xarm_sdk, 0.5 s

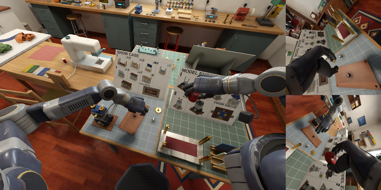R 382 -238 324, 37 -6 -93, 41 91 10, 36, tips 17 21 124, 23 72 125, 6 72 125, -10 43 56, -22 42 51. L 408 7 161, 23 -6 -97, 27 96 1, 23, tips 16 -30 123, 23 -67 124, 6 -69 124, -10 -40 65, -21 -39 58. Base. Head -5 52. Camera 108 15 706, 61 -7 -79, -9 -100 1
right.set_servo_cartesian([382.1, -238.4, 323.9, 174.0, 21.0, 153.7])
right.set_gripper_position(316)
right.move_thumb(16.5, 21.4, 124.3)
right.move_index(22.8, 72.3, 125.2)
right.move_middle(6.2, 71.9, 125.0)
right.move_ring(-10.5, 42.9, 56.0)
right.move_little(-22.1, 41.9, 50.9)
left.set_servo_cartesian([407.9, 7.0, 160.9, 179.6, 13.7, 164.4])
left.set_gripper_position(202)
left.move_thumb(16.0, -29.7, 122.7)
left.move_index(22.9, -66.6, 124.1)
left.move_middle(6.2, -68.6, 123.7)
left.move_ring(-10.1, -40.2, 64.9)
left.move_little(-21.4, -39.4, 58.3)
base.move(0.0, 0.0, 0.0)
head.move(-5.3, 52.4)

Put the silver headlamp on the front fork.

right.set_servo_cartesian([382.0, -238.4, 323.7, 173.9, 21.0, 153.7])
right.set_gripper_position(184)
right.move_thumb(19.3, 52.5, 114.2)
right.move_index(21.3, 56.0, 121.3)
right.move_middle(5.3, 57.4, 120.0)
right.move_ring(-10.7, 43.2, 55.9)
right.move_little(-21.5, 41.1, 51.2)
left.set_servo_cartesian([420.5, -86.0, 93.3, 179.8, 12.3, 150.2])
left.set_gripper_position(307)
left.move_thumb(14.8, -22.1, 123.9)
left.move_index(23.3, -72.0, 125.2)
left.move_middle(6.2, -71.7, 125.1)
left.move_ring(-10.1, -40.2, 66.2)
left.move_little(-21.4, -39.4, 59.1)
base.move(-0.1, -0.2, 0.0)
